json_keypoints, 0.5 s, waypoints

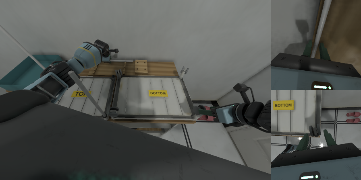R 422 -249 128, 41 23 -88, 49 -87 0, 52. L 741 432 33, 48 17 -86, -83 -22 -51, 26. Base. Head 17 54. Camera 164 21 523, 56 17 -81, 29 -96 0
{"right": {"points": [373.1, -276.6, 234.1, 404.4, -217.7, 128.1, 440.0, -280.2, 128.3]}, "left": {"points": [683.4, 411.8, 135.8, 722.0, 426.6, 20.8, 760.5, 437.0, 44.4]}, "base": [0.0, 0.0, 0.000], "head": [0.299, 0.948]}

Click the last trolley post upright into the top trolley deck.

{"right": {"points": [372.9, -276.6, 234.2, 404.2, -217.6, 128.2, 439.9, -280.1, 128.4]}, "left": {"points": [685.8, 412.9, 131.6, 735.2, 430.7, 23.2, 752.1, 435.3, 33.6]}, "base": [-0.1, 0.1, 0.000], "head": [0.297, 0.948]}
